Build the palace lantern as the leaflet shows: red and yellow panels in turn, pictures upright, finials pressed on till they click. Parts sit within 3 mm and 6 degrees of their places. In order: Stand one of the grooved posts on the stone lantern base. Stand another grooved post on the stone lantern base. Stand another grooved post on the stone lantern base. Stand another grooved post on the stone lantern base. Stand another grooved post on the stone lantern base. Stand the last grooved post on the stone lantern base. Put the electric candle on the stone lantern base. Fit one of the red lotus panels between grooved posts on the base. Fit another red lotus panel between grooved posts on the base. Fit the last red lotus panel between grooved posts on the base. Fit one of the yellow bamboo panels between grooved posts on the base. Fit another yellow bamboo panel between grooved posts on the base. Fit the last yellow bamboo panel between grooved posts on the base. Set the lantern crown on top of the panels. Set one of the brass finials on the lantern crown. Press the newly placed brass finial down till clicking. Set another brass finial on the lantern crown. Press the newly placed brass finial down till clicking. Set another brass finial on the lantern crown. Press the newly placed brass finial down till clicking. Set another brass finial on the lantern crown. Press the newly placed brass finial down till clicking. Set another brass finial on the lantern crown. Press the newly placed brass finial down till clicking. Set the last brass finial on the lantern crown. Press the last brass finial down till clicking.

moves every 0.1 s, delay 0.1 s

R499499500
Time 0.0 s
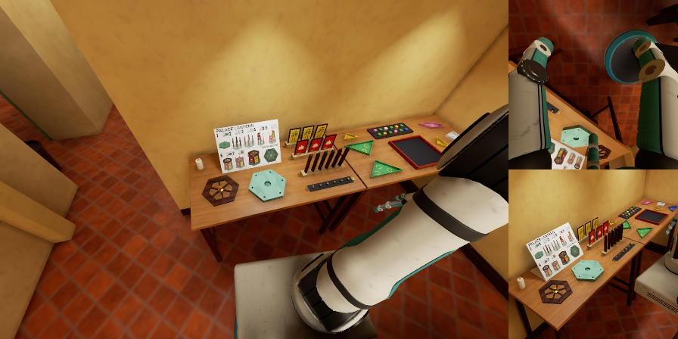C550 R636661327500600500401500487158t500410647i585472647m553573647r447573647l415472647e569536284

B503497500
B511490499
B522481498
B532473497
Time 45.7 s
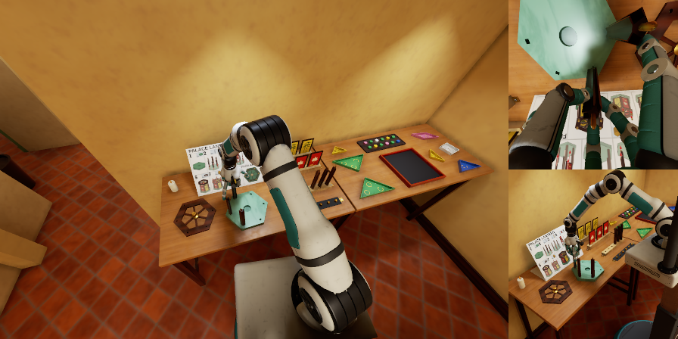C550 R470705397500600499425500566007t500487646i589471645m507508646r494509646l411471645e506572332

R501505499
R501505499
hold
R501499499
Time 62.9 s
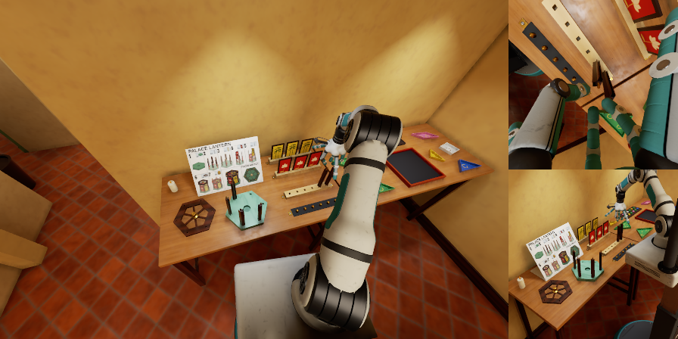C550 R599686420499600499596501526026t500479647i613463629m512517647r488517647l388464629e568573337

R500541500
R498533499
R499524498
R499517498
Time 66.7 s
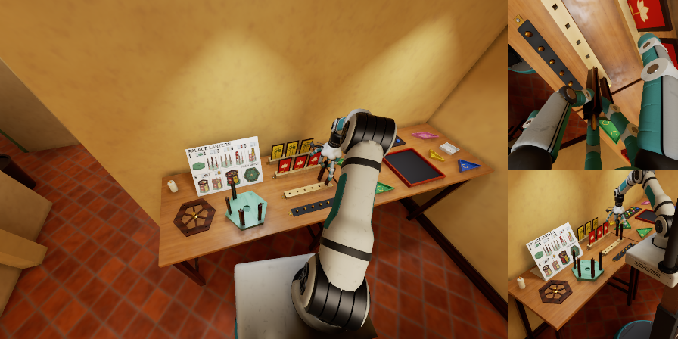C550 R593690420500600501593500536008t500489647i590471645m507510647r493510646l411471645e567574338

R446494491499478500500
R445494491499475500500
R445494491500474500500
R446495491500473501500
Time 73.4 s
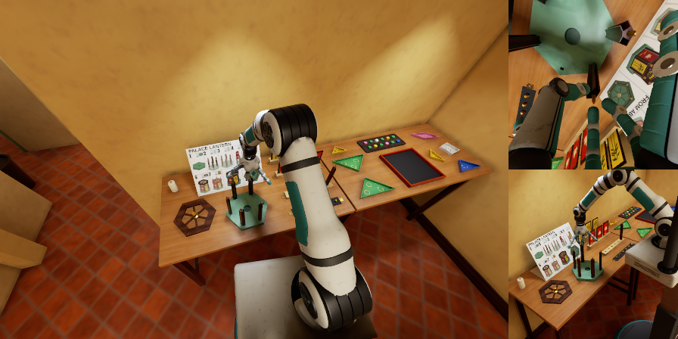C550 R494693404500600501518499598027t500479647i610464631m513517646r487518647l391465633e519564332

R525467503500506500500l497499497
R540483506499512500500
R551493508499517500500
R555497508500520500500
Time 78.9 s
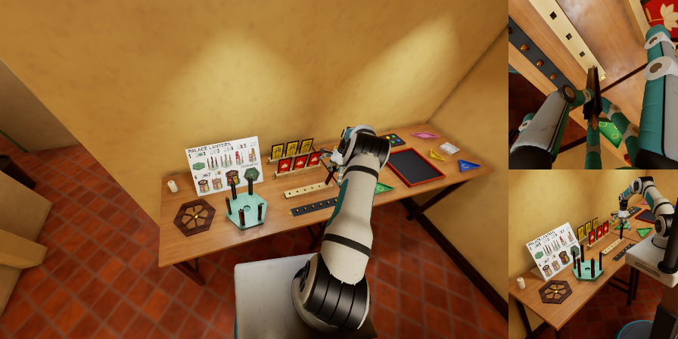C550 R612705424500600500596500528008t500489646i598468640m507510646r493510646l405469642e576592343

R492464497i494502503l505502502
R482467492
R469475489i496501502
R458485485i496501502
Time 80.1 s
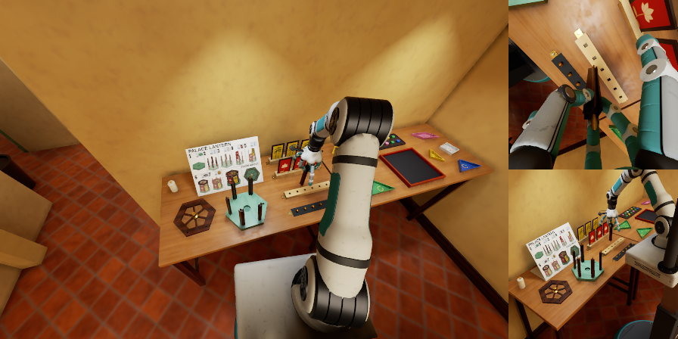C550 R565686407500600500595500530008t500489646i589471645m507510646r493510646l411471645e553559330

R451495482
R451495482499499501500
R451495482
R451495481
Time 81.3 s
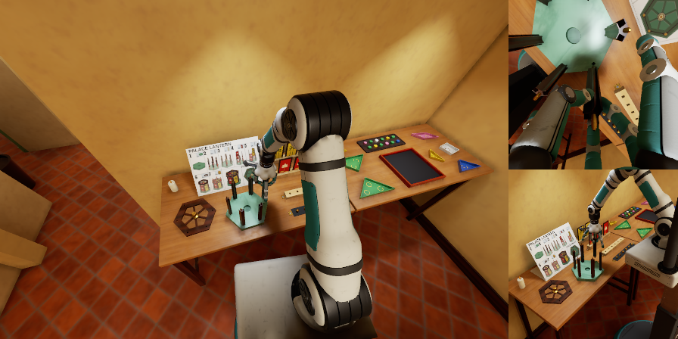C550 R512693389500600500595500532008t500489646i589471645m507510646r493510646l411471645e529552323

R502513499
R501505499
R501500499
hold
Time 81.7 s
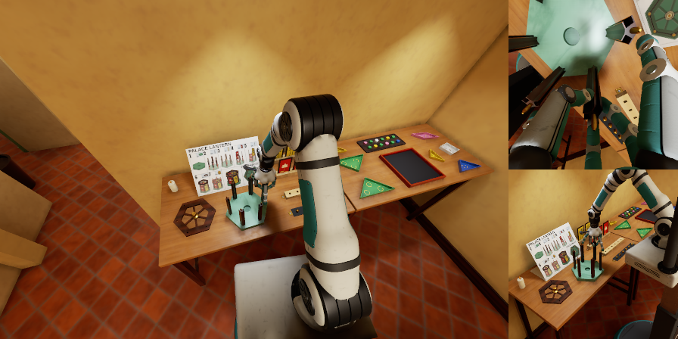C550 R512699389500600500595500532008t500489646i589471645m507510646r493510646l411471645e527556327

hold
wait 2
R503500499
hold
R502499499
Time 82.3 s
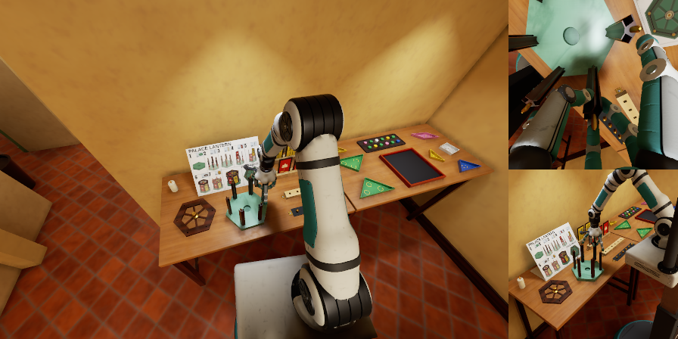C550 R513699389500600500595500532008t500489646i589471645m507510646r493510646l411471645e528556327

hold
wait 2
R501502499
R502504499
R502505499
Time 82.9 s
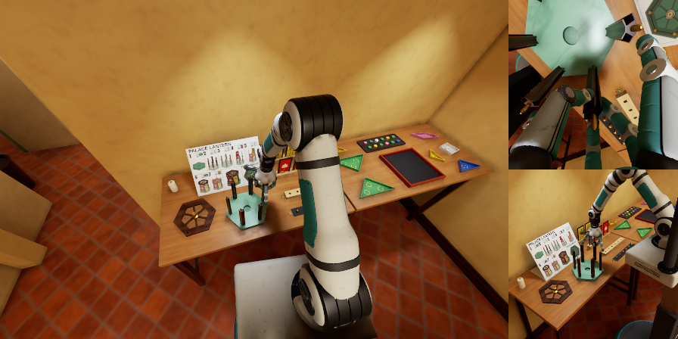C550 R513700389500600500595500532008t500489646i589471645m507510646r493510646l411471645e528556327

R502504499
R501504499
R501505499
R501505499
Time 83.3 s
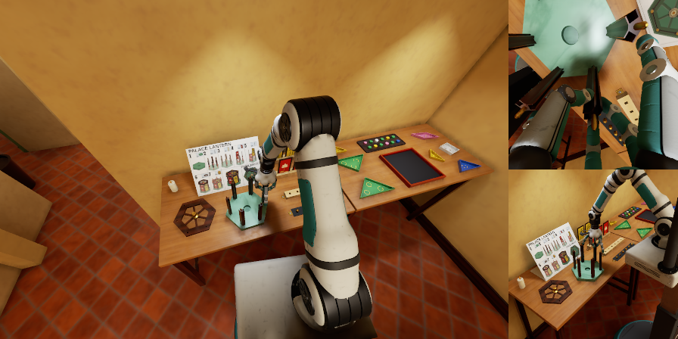C550 R513702389500600500595500532008t500489646i589471645m507510646r493510646l411471645e527557329

R501505499
R501504499
R501504499
R501505499
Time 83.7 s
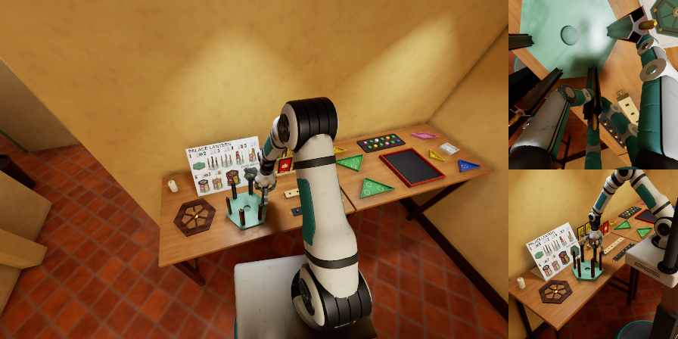C550 R513704388500600500595500532008t500489646i589471645m507510646r493510646l411471645e527559330

R501505499
R501505499
R502504499
R502503500r513483485
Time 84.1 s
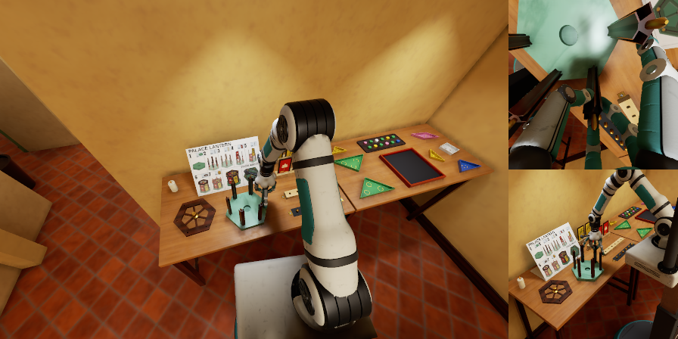C550 R513707388500600500595500532008t500489646i589471645m507510646r493510646l411471645e527561331

hold
hold
Rt500518488m491487490r510486489l501500501
Rt500492499i497501500m504505500r496505500l506502502
R501501498i486505505l514505505
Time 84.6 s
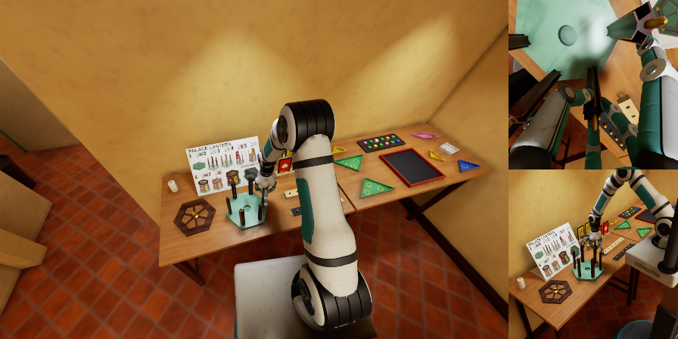C550 R513707389500600500595500532008t500489645i589471645m507510646r493510646l411471645e527561332

Rt500492499i486505505l514505505
Rt500491499i486505504m503505500r497505500l514505504
R501499499t500488501i486505503m503505500r496505500l514504503
Rt500485502i486504503m503505499r496505499l514504503
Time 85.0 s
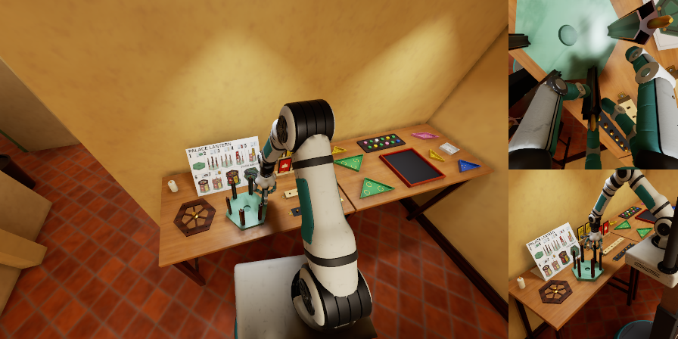C550 R513708388500600500595500532024t500478644i573477650m511515645r489516645l428477650e527561332

Rt500488503i486504502m504505500r496505500l514504502
Ri485504501m505506501r495506501l514505501
Ri486505500m505507501r495507501l514505500
Rt500499500i489504500m505508501r495508501l511504500
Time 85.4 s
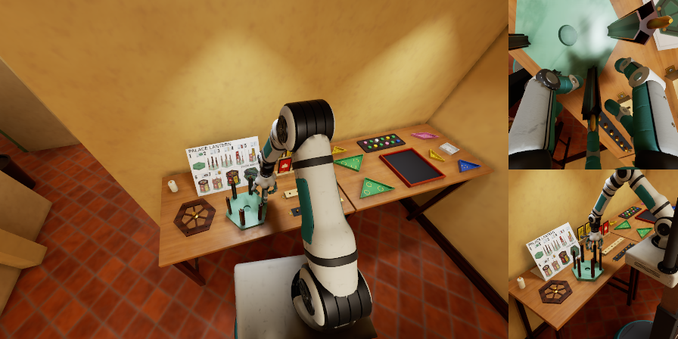C550 R513708388500600500595500532044t500464647i556482653m516522645r484522645l445482653e527561332

Ri491503499m505507501r496507501l509503499
Ri493502499l506502499
R501498499i495501498l505501498
R501492499i496501498r499501500l504501498
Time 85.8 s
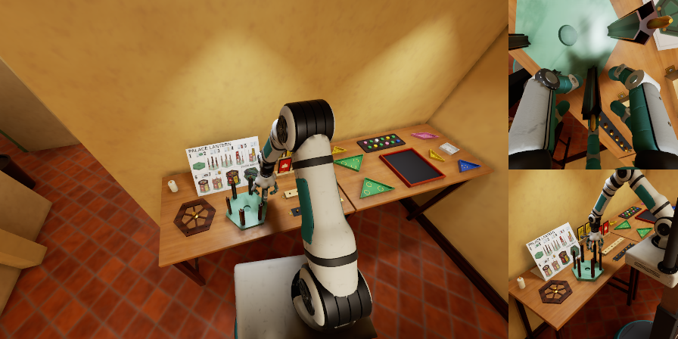C550 R513708388500600500595500532056t500463647i545485652m521529646r479529647l455486652e527561332

R501485499i496501498l504501498
R501480499i496502498l504501498
R501477499i496502498l504501498
R501474499i496502498l504501498
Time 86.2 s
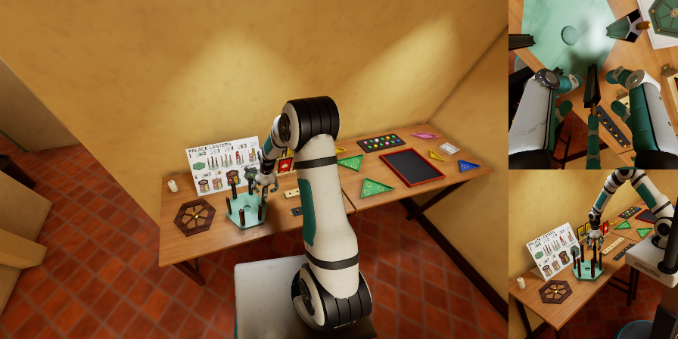C550 R513701388500600500595500532057t500463647i540487649m521529646r479530647l461487649e527558329

R502473499i496501498l504501498
R502471499
R501471499
R501481499
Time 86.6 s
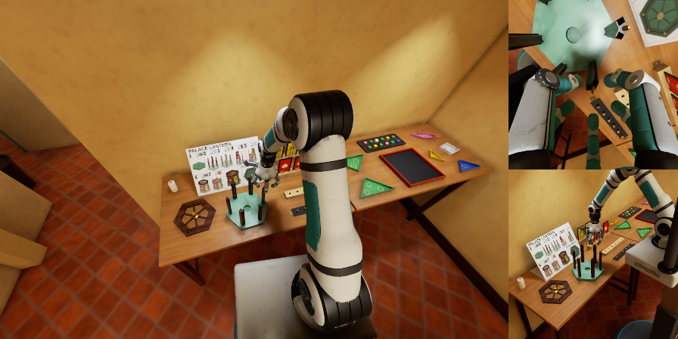C550 R513689388500600500595500532057t500463647i536488647m521529646r479530647l465488647e529552323

hold
hold
R501500500
hold
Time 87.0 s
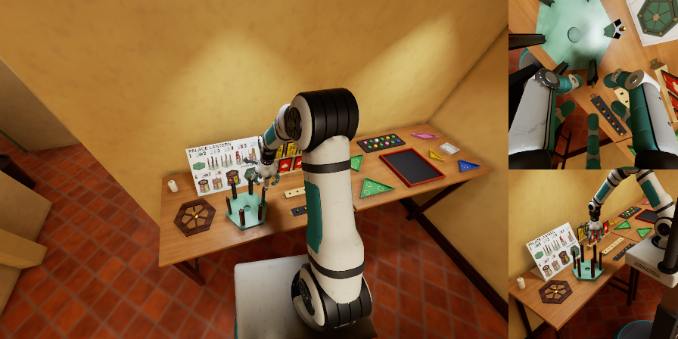C550 R513687388500600500595500532057t500463647i535488647m521529646r479530647l465488647e529549320

hold
B502503502
B506511507
B513522514
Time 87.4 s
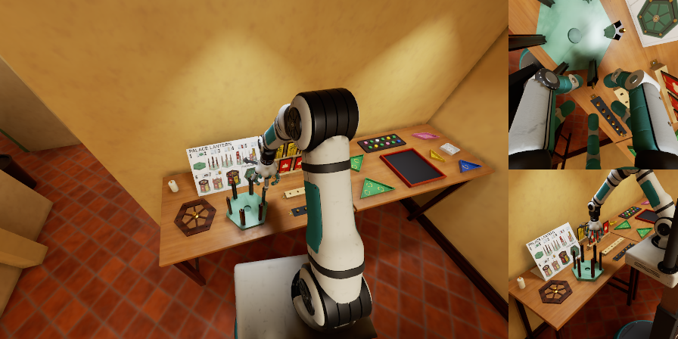C550 R512687389499600500595500532057t500463647i535489647m521529646r479530647l465488647e529550321

B520533520
B525542526
B528549530
B530553533
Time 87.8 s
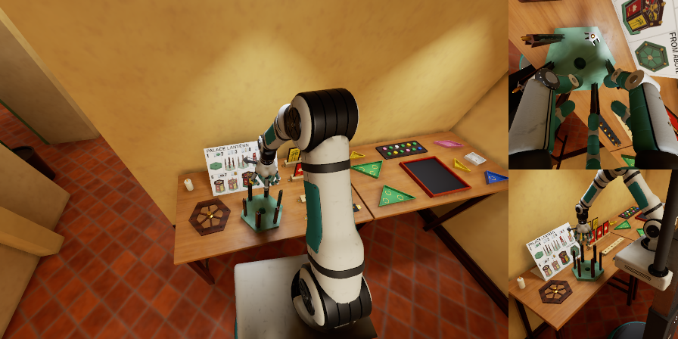C550 R512687389499600500595501532057t500463647i535489647m521529646r479530647l465488647e532550319

B531554534
B530552532
B527547529
B523539525
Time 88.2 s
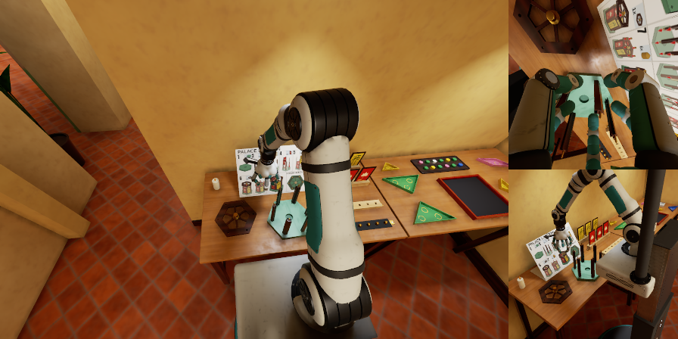C550 R513687388500600500595500532057t500463647i535488647m521529646r479530647l465488647e534549319

B518530520
B511519513
B504508505
hold
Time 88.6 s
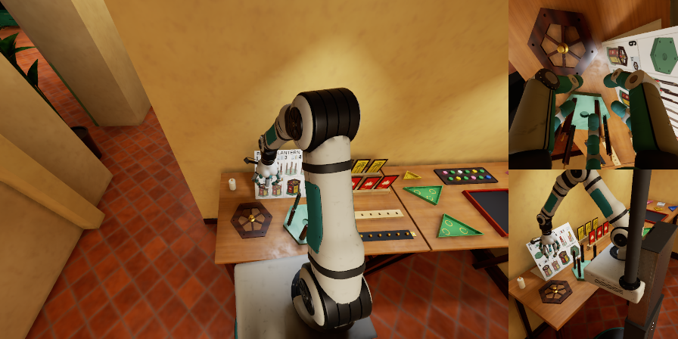C550 R514687388500600500595500532057t500463647i535488647m521529646r479530647l465488647e532549319

hold
hold
hold
hold
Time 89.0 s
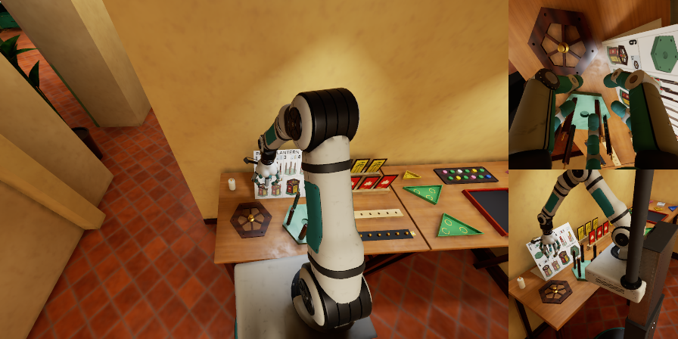C550 R513687389500600500595500532057t500463647i535488647m521529646r479530647l465488647e529550320

hold
hold
R494502504
R485507510
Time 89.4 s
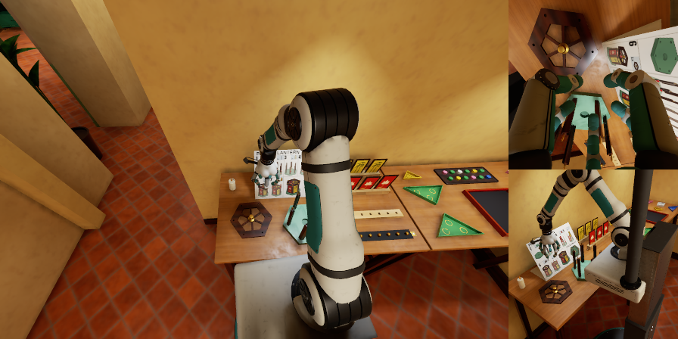C550 R513687389500600500595500532057t500463647i535488647m521529646r479530647l465488647e529550321

R475512517500501500500
R468515522
R462518525500502500500
R460519526
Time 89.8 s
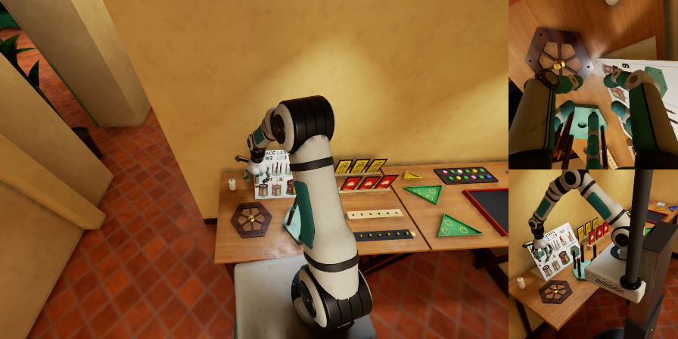C550 R500693397500600499595500531057t500463647i535488647m521529646r479530647l465488647e524557327

R460519527501502501500
R460520527501502501500
R462523526501502500500
R464527524501502500500
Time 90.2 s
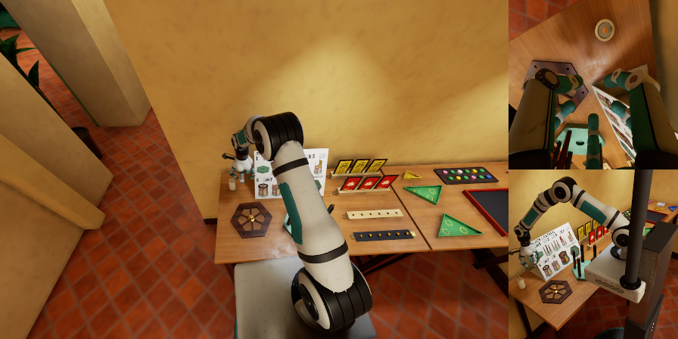C550 R482702409500600499596500528057t500463647i535488647m521529646r479530647l465488647e514572336

R467528522
R471526519501501501500
R479521515
R485514510
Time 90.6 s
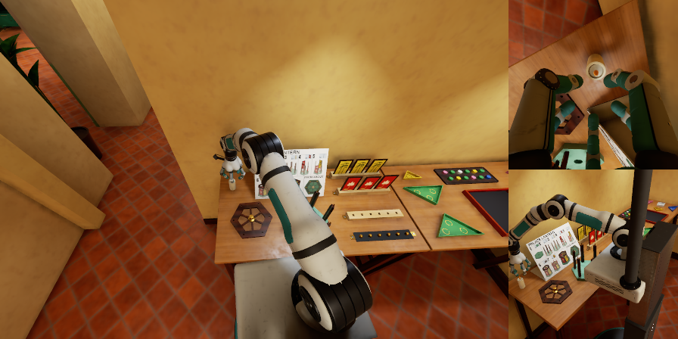C550 R468714418501600499597500526057t500463647i535488647m521529646r479530647l465488647e506592342

R493506505
R499501501
hold
hold
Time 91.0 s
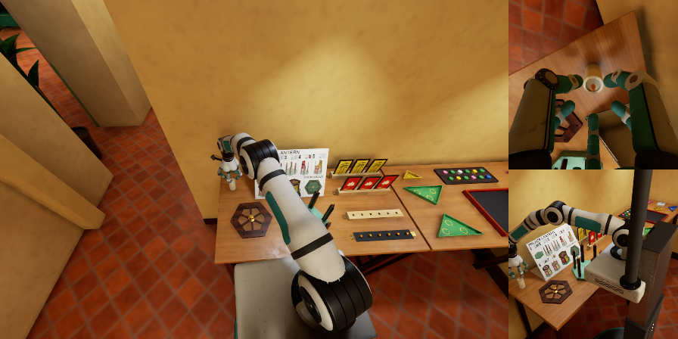C550 R465717421500600500597500526057t500463647i535488647m521529646r479530647l465488647e504599343

R501509499
R501519499
R501523499
R501520500
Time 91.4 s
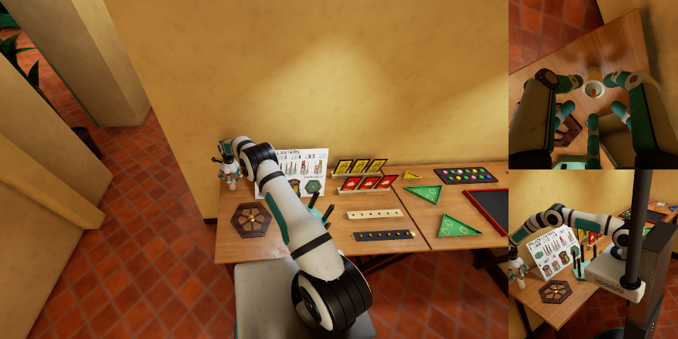C550 R465723421500600500597500526057t500463647i535488647m521529646r479530647l465488647e504603344

R501518499
R501515499
R501509499
hold
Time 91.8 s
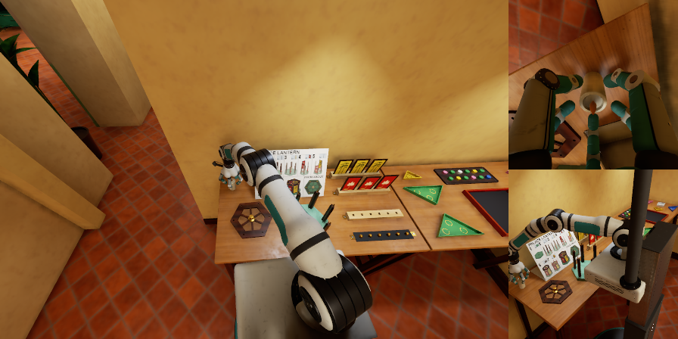C550 R465731421500600500597500526057t500463647i535488647m521529646r479530647l465488647e503610345

hold
hold
hold
Rt500510500i493502500m497495501r503495501l507503500
Rt500512500i494502501l506502501
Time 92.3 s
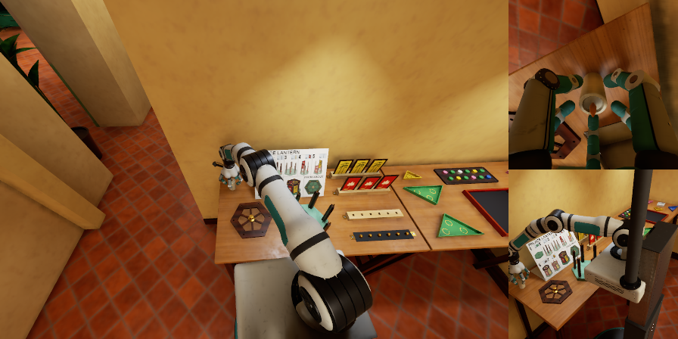C550 R465731421500600500597500526057t500464647i535489647m521529647r479530647l465488647e503611345

Ri494502501m496495501r503495501l506502501
Ri493502500m495494500r504494500l507502500
Ri492503499m495493499r505493499l508503499
Ri493502499m496494499r505494499
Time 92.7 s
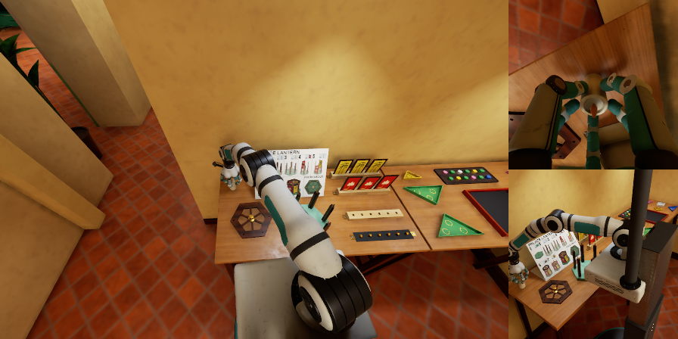C550 R465731421500600500597500526039t500475647i527491648m517523648r483523648l473491648e503611345

Rt500502499m495493498r506493498l505502499
Rt500503499i494502498m493492497r506493498l508503497
Rt500504499i491504497m492492496r507492497l511504496
Rt500505498i489505495m491491495r508491495l512505495
Rt500506498i488506494m490491494r509490494l512506494
Rt500507497i488507494m489491494l512507494
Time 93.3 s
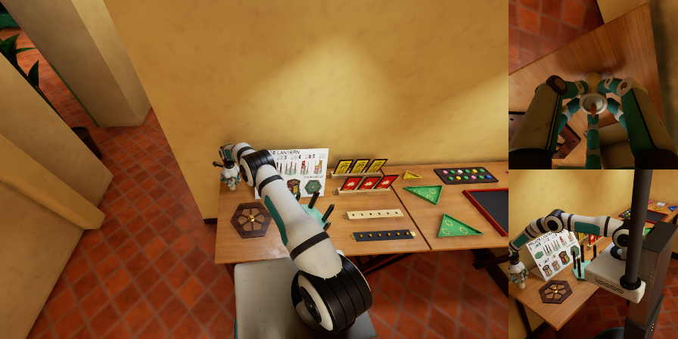C550 R465731421500600500597500526036t500475647i524492648m516520648r484521648l476491648e503611345

R501498499
R501492499
R502485499
R502474498
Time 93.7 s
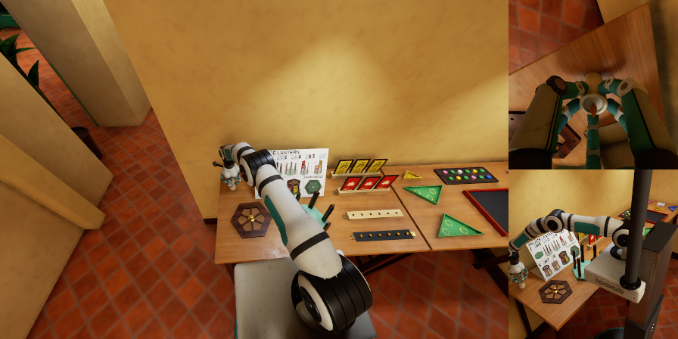C550 R465730421500600500597500526035t500475647i524493648m515521648r484521648l476492648e503610344

R505467497
R515465491
R527467484
R534468480
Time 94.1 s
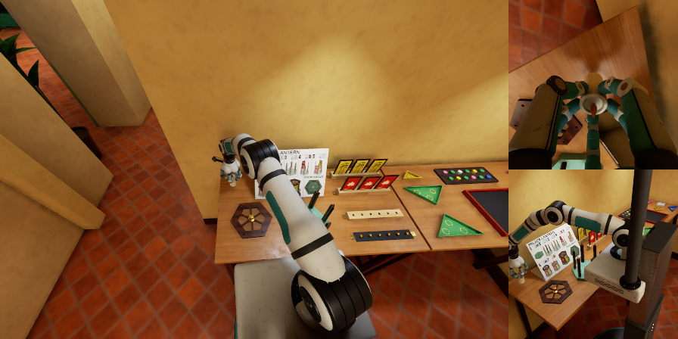C550 R468718419500600500597500526035t500475647i524493648m515521648r484521648l476492648e505597343

R538470477
R539472477
R539474477
R541477476
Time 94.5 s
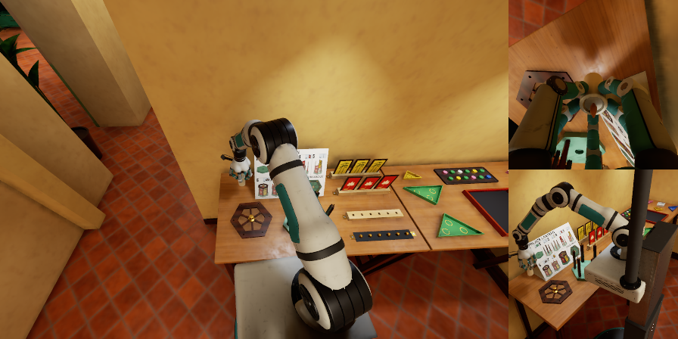C550 R483705410500600501597500526035t500475647i524493648m515521648r484521648l476492648e513576338

R542480475
R543481474
R544482475
R544483475
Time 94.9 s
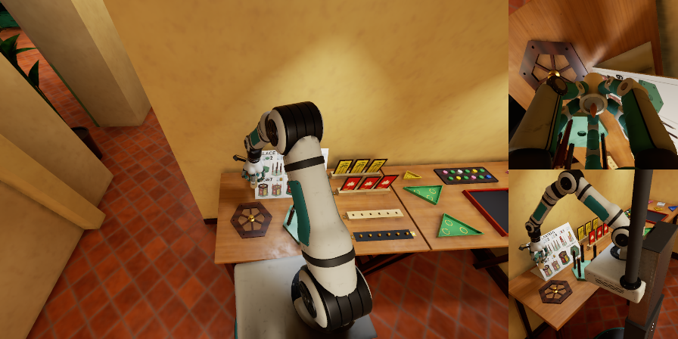C550 R501696400500600501597500526035t500475647i524493648m515521648r484521648l476492648e523561330

R543484474
R543484474
R543483475
R544483475
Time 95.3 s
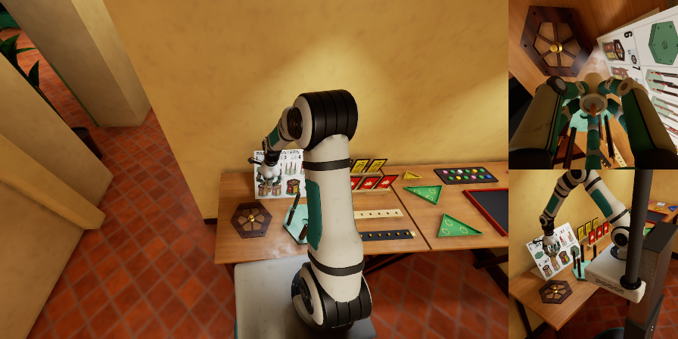C550 R519689389500600501597500526035t500475647i523493648m515521648r484521648l476492648e532550322

R544483474
R543484474
R543485475
R544490475
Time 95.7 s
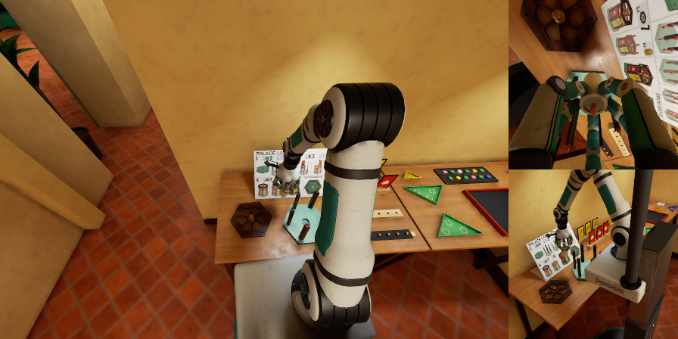C550 R538682378499600501597500526035t500475647i523493648m515521648r484521648l476492648e541542312

R544498474
R540512476
R535525479
R528536484
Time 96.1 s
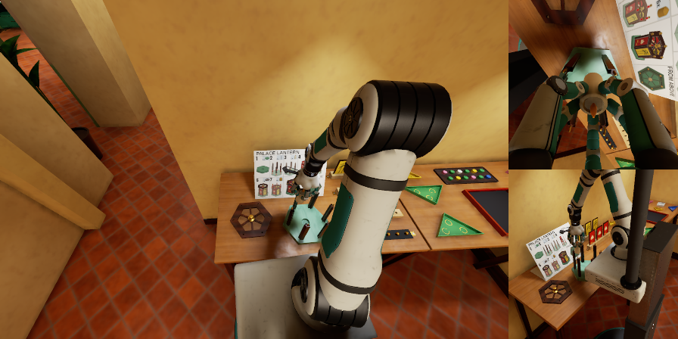C550 R556682368499600501597501526035t500475647i523493648m515521648r484521648l476492648e548539306

R522543487
R518547488
R516546490
R510541493
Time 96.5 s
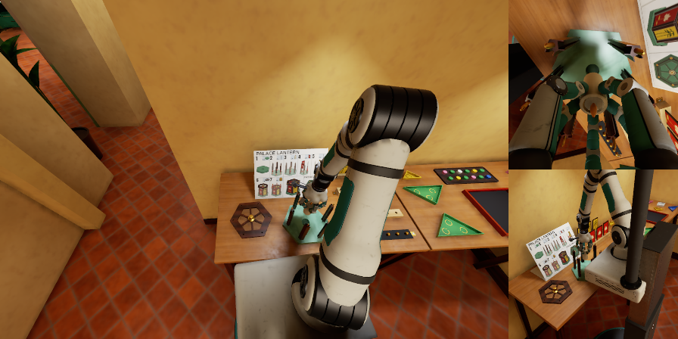C550 R567701362499600500597501526035t500475647i523493648m515521648r484521648l476492648e555547317

R504535496
R501527499
R500519499
R500509499
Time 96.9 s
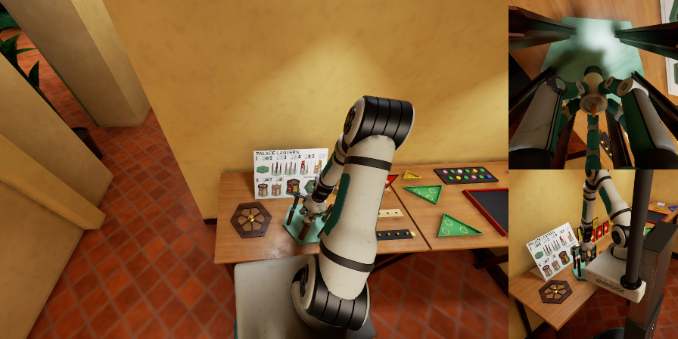C550 R569717360500600500597500526035t500475647i523493648m515521648r484521648l476492648e560558328

hold
R500499499
hold
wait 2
R499499499
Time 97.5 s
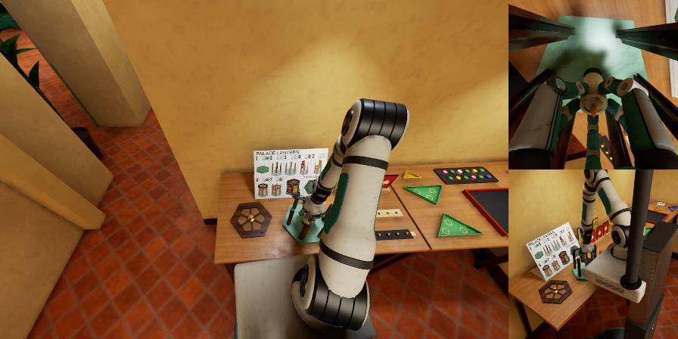C550 R569719360500600500597500526035t500475647i523493648m515521648r484521648l476492648e561560330

hold
hold
hold
R500501499
R500503499
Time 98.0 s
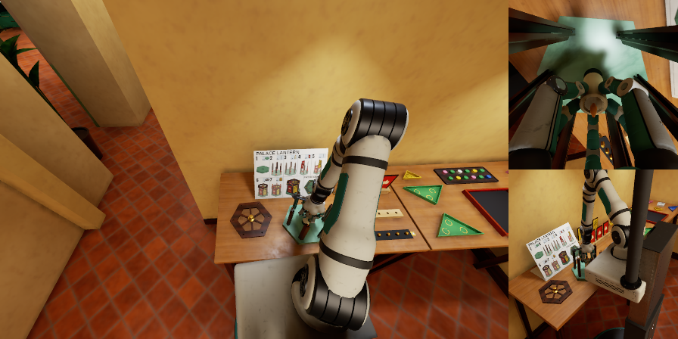C550 R569719360500600500597500526035t500475647i523493648m515521648r484521648l476492648e560560330

R500504499
R500504499
R500505499
R500505499
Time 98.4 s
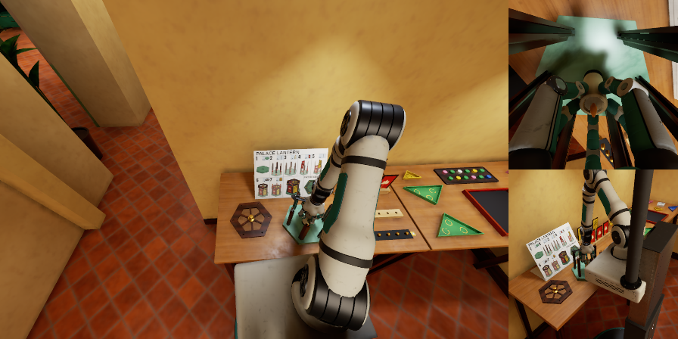C550 R569722360500600500597500526035t500475647i523493648m515521648r484521648l476492648e561561331

R500505499
R500504499
R500504499
R501505499
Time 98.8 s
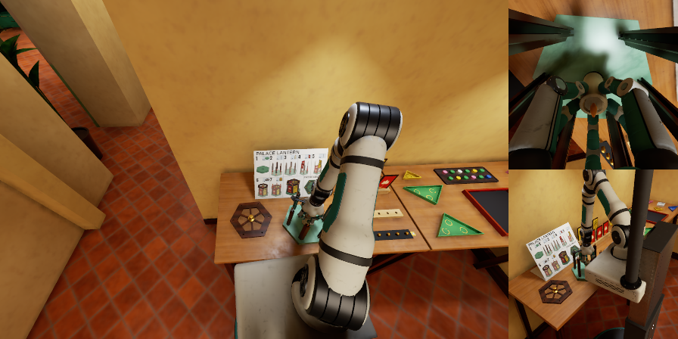C550 R569724360500600500597500526035t500475647i523493648m515521648r484521648l476492648e561563333

R501505499
R500505499
R500504500
R500504500
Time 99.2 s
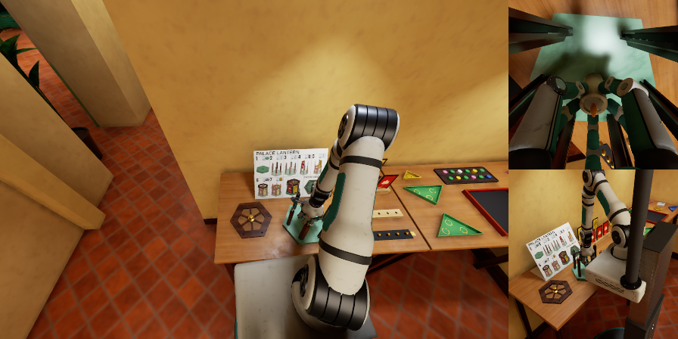C550 R569727360500600500597500526035t500475647i523493648m515521648r484521648l476492648e562565334

R500505499
R500504498
R500499499
hold
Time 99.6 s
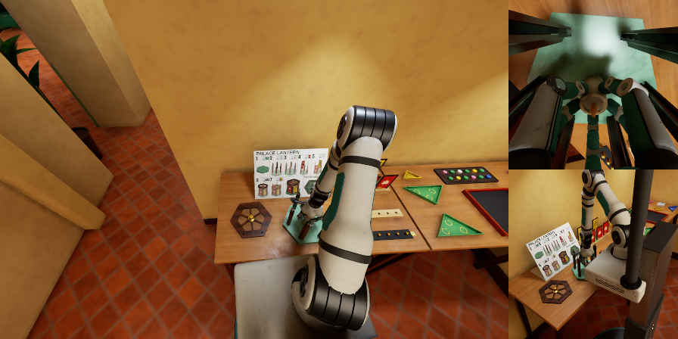C550 R569728361500600500597500526035t500475647i523493648m515521648r484521648l476492648e562567335

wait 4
Rt500498500i502499500m501501500r500500499l499500500
Rt500491498i506498499m504505499r496505499l494498499
Rt500492497
Rt500490498i506498499m503505499r496505499l494498499
